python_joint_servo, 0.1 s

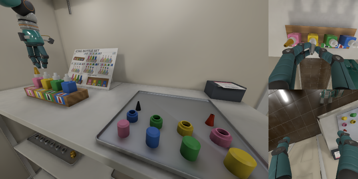R joints -15 141 45 87 -44 96 117, 398 -317 367, 1 0 -100, 0 100 0, 126, tips 0 -75 146, 12 74 147, -12 74 147. L joints 58 122 -73 76 -58 78 -104, 252 709 169, 1 0 -100, 31 -95 1, 8, tips 0 13 145, 12 -13 147, -12 -12 147. Torso joints 474. Base. Head 39 20. Camera 180 59 206, 73 59 -34, 63 -78 0
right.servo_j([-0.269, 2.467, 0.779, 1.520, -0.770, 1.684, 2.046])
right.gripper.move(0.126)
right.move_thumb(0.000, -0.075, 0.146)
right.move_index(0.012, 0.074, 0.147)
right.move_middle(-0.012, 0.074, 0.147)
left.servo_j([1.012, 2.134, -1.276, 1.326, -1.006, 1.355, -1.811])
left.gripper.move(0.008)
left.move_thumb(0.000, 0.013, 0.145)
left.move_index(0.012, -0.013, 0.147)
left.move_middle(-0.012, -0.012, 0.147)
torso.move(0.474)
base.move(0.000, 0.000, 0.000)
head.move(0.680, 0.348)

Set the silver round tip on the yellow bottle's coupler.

left.servo_j([1.006, 2.129, -1.287, 1.334, -1.002, 1.335, -1.809])
left.gripper.move(0.000)
left.move_thumb(0.000, 0.005, 0.142)
left.move_index(0.012, -0.007, 0.144)
left.move_middle(-0.012, -0.006, 0.144)
